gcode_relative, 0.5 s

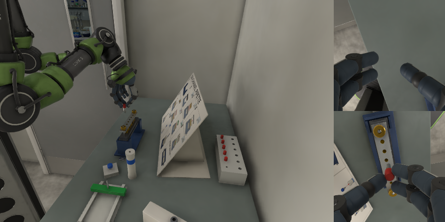R 337 -127 207, 2 9 -100, -63 77 6, 5, tips 0 -12 145, 12 11 147, -12 9 146. L 464 109 119, 11 13 -99, 37 -93 -8, 26, tips 0 22 145, 12 -21 147, -12 -21 147. Base. Camera 68 -754 533, 53 70 -47, 80 -60 2

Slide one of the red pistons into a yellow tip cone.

T1 G91 G1 X-5.1 Y-5.9 Z-36.9 A-1.2 B0.9 C1.4 S1.2
T2 G91 G1 X0.0 Y0.0 Z0.0 A0.0 B0.0 C0.0 S26.0
